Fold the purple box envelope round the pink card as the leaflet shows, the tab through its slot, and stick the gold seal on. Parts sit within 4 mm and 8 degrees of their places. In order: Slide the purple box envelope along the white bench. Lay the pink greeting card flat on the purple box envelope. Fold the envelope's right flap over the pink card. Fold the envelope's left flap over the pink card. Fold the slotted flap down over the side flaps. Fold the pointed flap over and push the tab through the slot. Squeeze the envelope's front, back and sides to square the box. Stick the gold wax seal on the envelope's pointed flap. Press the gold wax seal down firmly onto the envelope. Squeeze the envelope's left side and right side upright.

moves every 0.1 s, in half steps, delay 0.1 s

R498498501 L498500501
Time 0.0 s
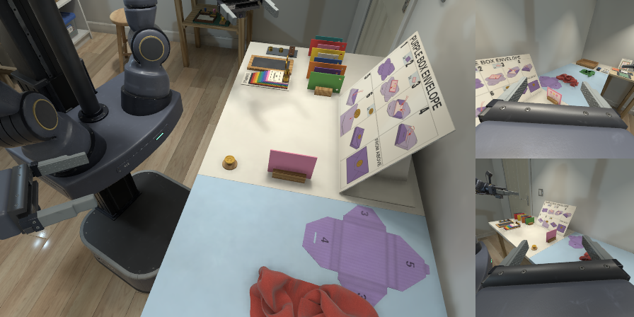C549 R440596324589507546546482413110e367531342 L512582441541507409409498458110e432526477

R498494501 L498494501
R498480501e500482500 L498480501e500482500
R500462500e500464500 L500462500e500464500
R500450500e500454503 L500450500e497454500
R498450501e499456506 L498450501e493458498
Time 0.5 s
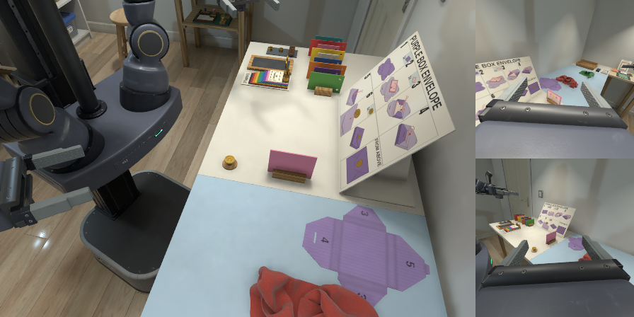C549 R440590324589507546546482413110e367527343 L512576441541507409409498458110e431522477

R498454501e500456503 L498454501e497458500
R498464501e502460496 L498462501e504458502
R501476502e501466489 L500474500e511462504
hold
R498498501
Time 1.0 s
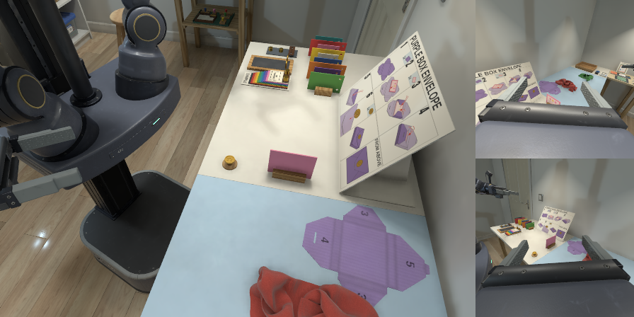C549 R440581324589507546546482413110e367516343 L512566441541507409409498458110e431511477

hold
hold
hold
B499497502
B493488512
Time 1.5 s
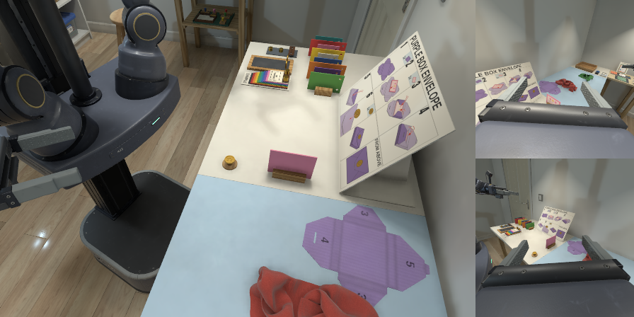C549 R440581324589507546546482413110e367516342 L512566441541507409409498458110e431511477

B486475525
L492496499 B482464534
B482464533
B486474524
B493488512
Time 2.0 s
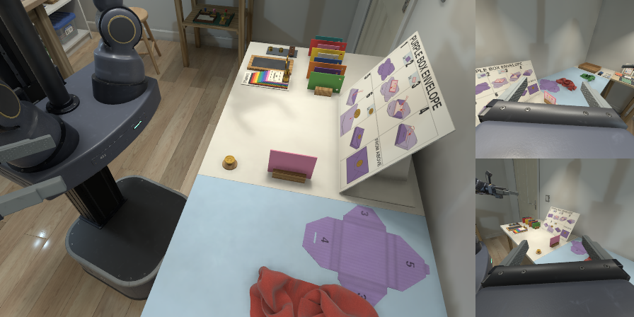C549 R434581319584507555555482418110e360516330 L494566442551507414414499449110e411511471

hold
hold
hold
hold
hold
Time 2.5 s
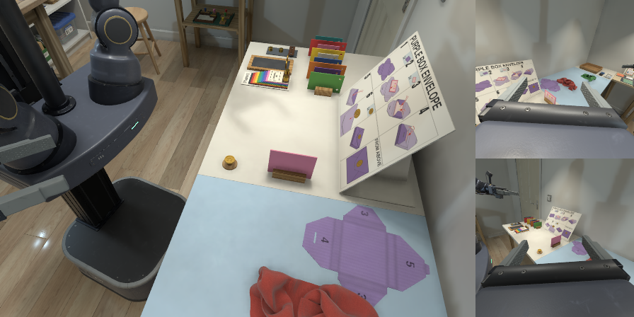C549 R435581320583507555555482419110e361516330 L494566444551507414414498449110e410511471

hold
hold
R517504504495502504460 L498518494504504502494
R536510509490506510460 L494538487510510502500
R560518516486510517460 L493562479515516503500
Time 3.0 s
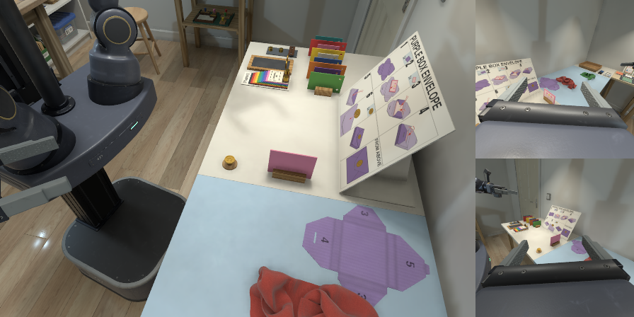C549 R437582320584510554555481418110e360516330 L494569442549510413413498451110e411511471

R574524517481512521500 L491582474519520505500
R585528521478514523460 L490596466524524507500
R586528520479516525469 L489598465526524507500
R589530517481518524500 L488602466528526506500
R592534515483520524500 L486600467528526506500
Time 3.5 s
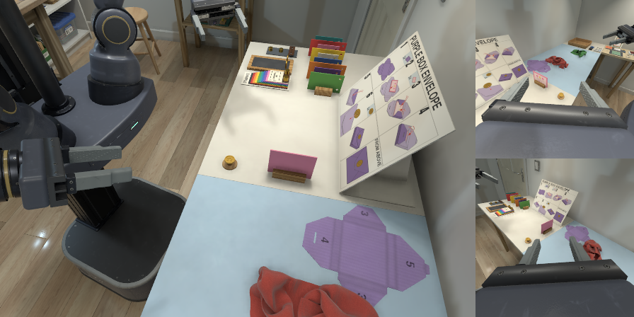C549 R461589326584538538548477415056e361515332 L491595433527532409404503472104e429514480

R591538513488520523500 L489600468526524507500
R590542509491522520500 L489600468526524507500
R588546506496524517500 L489594470525524505500
R588548503500526516500 L488584473522522505500
R585550500503526513500e580544437 L490562482517516504500
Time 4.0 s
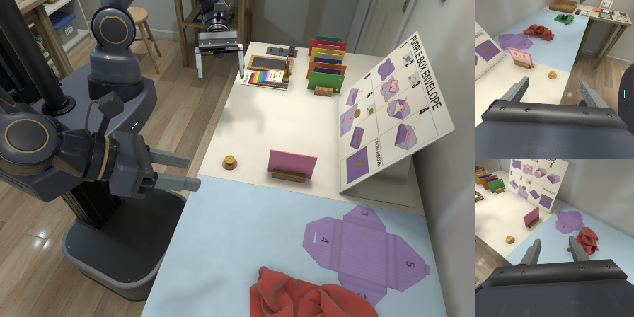C549 R486601328581555518535479408056e376521319 L489621425505553415400501495104e448522484

R582552499505526512500e574572413 L493540488511510501500
R578554498507526512500e575588412 L495520494506504501500
R580548494508528509500e584582439 L496504498503502500500
R583550497508528509500e595572468
R585554500509528511500e600566490
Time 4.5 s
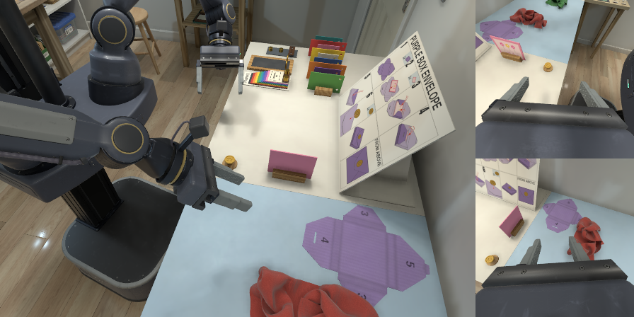C549 R506614328578562504516487402056e393536304 L488627423500557418400500500104e453524484

R582556499509528511500
R584556498507528512500
R583554497506528511500
R582556499508528509500
R582556499508528509500
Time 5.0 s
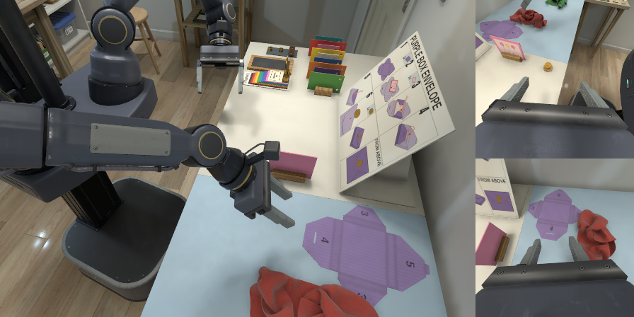C549 R529629327570570490491495401056e419552306 L488627423500557418400500500104e453524484

R581554498506528511500
R576550497506526511500
R571548498508524509500
R551536499505518506500
R536526499504512505500
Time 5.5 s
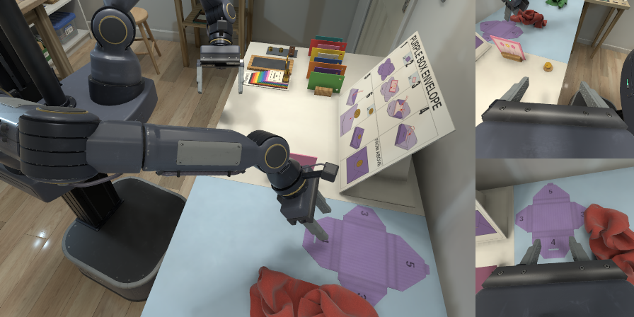C549 R549643328559578480469499405056e440571319 L488627423500557418400500500104e452524484

R517510496501506502500
hold
hold
R497498500
hold
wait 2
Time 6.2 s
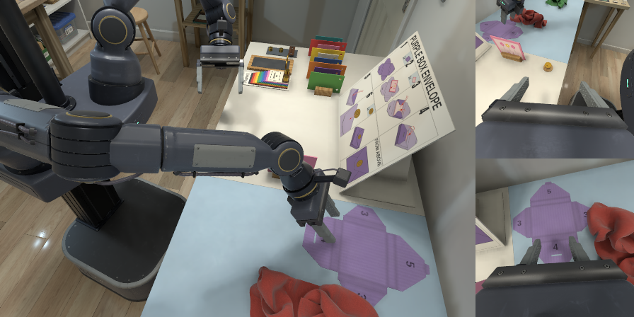C549 R553646327557579478465500406056e445578324 L488627423500557418400500500104e452524484

R494496499 L496498498
hold
hold
hold
R503518500
R507538499
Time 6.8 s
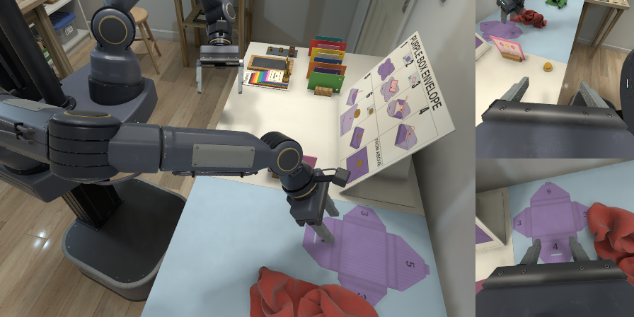C549 R552645327557579478465500406056e445577324 L488627423500557418400500500104e452524484

R510554500500502500500
R510558500
R506548501
R500536500
R497518500 L497498500
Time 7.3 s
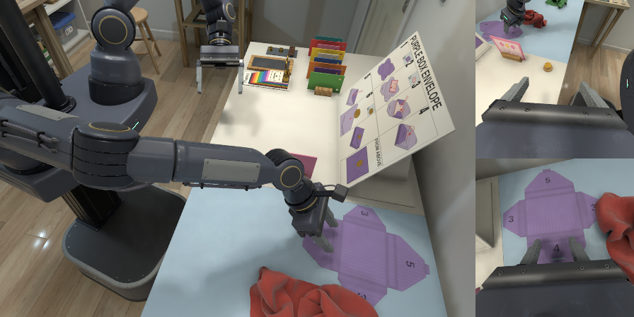C549 R555659328557579478464500407056e448587328 L488627423500557418400500500104e452524484

R496512501
R494510508
R491510518
R487510529
R483510532
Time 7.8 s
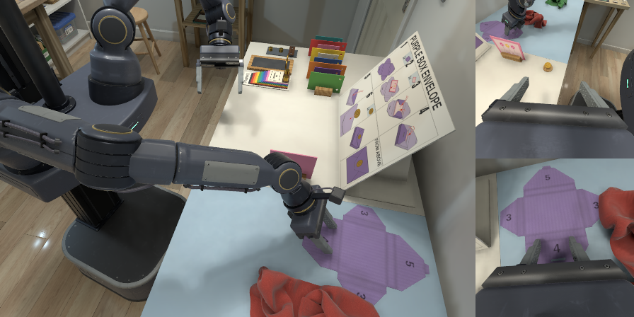C549 R555660329558578477464500407056e448587328 L488627423500557418400500500104e453524484

R472510529
R461510525
R453510518
R447510515
R445510512
